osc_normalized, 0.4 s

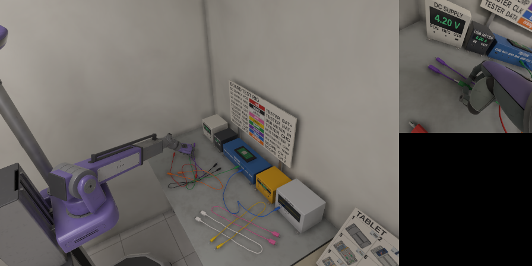R 688 335 17, 11 27 -96, 92 -39 0, 0, tips 18 41 104, 19 60 102, 7 33 70, -8 29 65, -17 31 56. Base. Camera 169 -889 1098, 37 73 -57, 84 -52 -12

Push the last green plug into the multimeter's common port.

[0.046, -0.316, 0.289, -0.003, 0.002, -0.175, 1.00, 0.000, 0.000, 0.000, 0.000, 0.000, 0.000, 0.000, 0.000, 0.000, 0.000, 0.000, 0.000, 0.000, 0.000, 0.000, 0.000, 0.000, 0.000]
